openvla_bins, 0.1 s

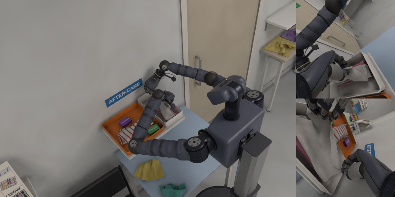R 19 -47 1899, -18 48 86, -64 61 -48, 0, tips 18 41 123, 21 57 126, 4 53 124, -13 50 122, -27 53 109. L 129 40 1766, -5 57 82, -67 59 -45, 0, tips 16 -42 123, 21 -57 125, 4 -56 124, -12 -52 122, -27 -54 109. Base. Camera 1763, -13 -69 -71

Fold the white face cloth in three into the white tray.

126 132 129 128 128 128 1 128 128 128 128 128 128 128 128 128 128 128 128 128 128 128 126 132 129 128 128 128 0 128 128 128 128 128 128 128 128 128 128 128 128 128 128 128 128 128 128
